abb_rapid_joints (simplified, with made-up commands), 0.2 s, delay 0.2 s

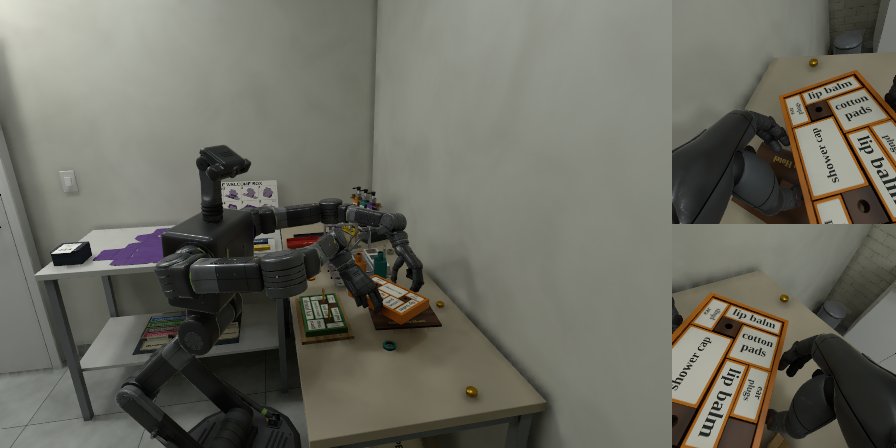R joints 106 15 -99 101 64 -94 137, 515 -7 128, 19 24 -95, 70 -71 -4, 50, tips 15 14 124, 24 79 126, 6 79 125, -10 40 66, -22 39 60. L joints 96 34 -88 71 103 -58 9, 611 119 129, -20 -24 -95, -86 50 5, 50, tips 15 -14 124, 24 -80 125, 6 -79 125, -10 -40 66, -21 -39 60. Torso joints 268. Base. Camera 603 -996 719, -18 93 -32, 98 19 0
T_ROB_R: MoveAbsJ [106.0,14.8,-99.1,100.8,64.2,-93.9,137.1], v10, fine, tool0;
T_ROB_R: g_MoveTo 49.8;
T_ROB_R: Set_thumb [14.5,14.5,124.4];
T_ROB_R: Set_index [23.9,79.3,125.9];
T_ROB_R: Set_middle [6.1,79.3,125.4];
T_ROB_R: Set_ring [-10.1,39.9,66.2];
T_ROB_R: Set_little [-21.6,38.9,59.7];
T_ROB_L: MoveAbsJ [95.7,34.5,-87.9,70.8,103.0,-57.7,9.5], v10, fine, tool0;
T_ROB_L: g_MoveTo 49.9;
T_ROB_L: Set_thumb [14.5,-14.5,124.2];
T_ROB_L: Set_index [23.7,-79.7,125.3];
T_ROB_L: Set_middle [6.2,-79.0,125.3];
T_ROB_L: Set_ring [-9.5,-40.0,66.0];
T_ROB_L: Set_little [-21.1,-38.9,59.6];
Set_torso [267.5];
Set_base [0.0,0.0,0.0];

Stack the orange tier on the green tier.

T_ROB_R: MoveAbsJ [106.0,14.3,-98.9,100.0,63.8,-93.3,137.4], v30, fine, tool0;
T_ROB_R: g_MoveTo 48.7;
T_ROB_R: Set_thumb [30.5,14.7,123.9];
T_ROB_R: Set_index [25.9,78.3,124.9];
T_ROB_R: Set_middle [6.1,78.8,125.5];
T_ROB_R: Set_ring [-10.1,40.0,66.6];
T_ROB_R: Set_little [-21.4,38.9,59.7];
T_ROB_L: MoveAbsJ [95.6,34.2,-87.9,71.7,103.4,-57.5,10.1], v40, fine, tool0;
T_ROB_L: g_MoveTo 51.1;
T_ROB_L: Set_thumb [27.4,-12.3,124.2];
T_ROB_L: Set_index [26.8,-77.7,126.3];
T_ROB_L: Set_middle [6.2,-78.9,125.3];
T_ROB_L: Set_ring [-9.6,-40.0,65.3];
T_ROB_L: Set_little [-20.9,-38.9,59.6];
Set_base [-4.3,2.2,-0.3];
